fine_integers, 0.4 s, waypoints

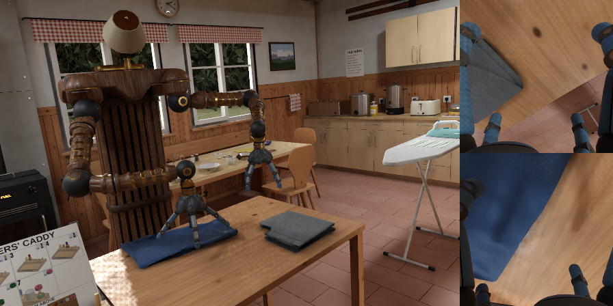R 584 1 883, 1 0 -100, 93 -36 0, 189, tips 0 -104 179, 145 0 158, 0 104 179, -146 0 158. L 480 470 979, 0 0 -100, -98 -18 0, 195, tips 0 110 179, 110 0 179, 0 -110 178, -110 0 178. Base. Camera 1796 -564 1481, -82 53 -20, 56 82 -10
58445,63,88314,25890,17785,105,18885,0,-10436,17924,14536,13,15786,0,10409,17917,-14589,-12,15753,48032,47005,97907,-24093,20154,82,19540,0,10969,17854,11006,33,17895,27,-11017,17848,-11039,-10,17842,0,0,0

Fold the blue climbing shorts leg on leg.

57768,1475,88359,24484,19653,56,16078,0,-9228,17919,14572,14,15754,0,8583,17909,-14646,-13,15721,48037,47006,97903,-24094,20155,80,19540,0,10991,17830,11024,7,17867,20,-10949,17928,-11039,-9,17837,3,2,-3
